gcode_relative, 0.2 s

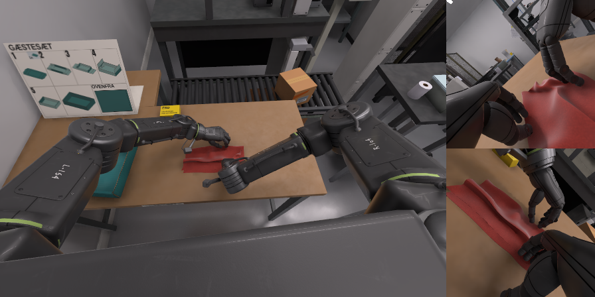R 373 -51 816, -10 1 -99, 99 -7 -10, 56, tips 13 5 105, 17 74 105, 3 73 105, -11 74 102, -23 75 92. L 504 -53 816, -2 -35 -94, 3 94 -35, 10, tips 13 -29 104, 17 -52 106, 3 -51 105, -11 -52 102, -24 -54 92. Base. Head -7 60. Camera 120 -8 1471, 49 -6 -87, -12 -99 0

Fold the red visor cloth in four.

T1 G91 G1 X-0.2 Y-0.6 Z1.8 A0.0 B0.0 C0.0 S55.9
T2 G91 G1 X-0.1 Y-0.2 Z2.0 A0.0 B0.0 C0.0 S13.7
T2 M100 (thumb) -0.6 1.8 0.5
